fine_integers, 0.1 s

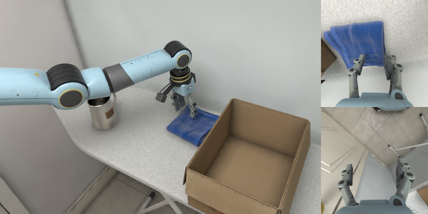R 516 -241 925, 0 0 -100, 0 100 0, 104. L 650 424 933, 11 4 -99, -48 88 -1, 52. Camera 463 -265 1568, 11 75 -65, 97 -21 -9
51594,-24107,92519,0,-31415,0,10400,64969,42420,93344,-7508,29317,212,5211

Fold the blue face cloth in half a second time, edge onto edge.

51588,-24092,92526,0,-31415,2,10400,65102,42868,92990,-9459,28770,-254,5211
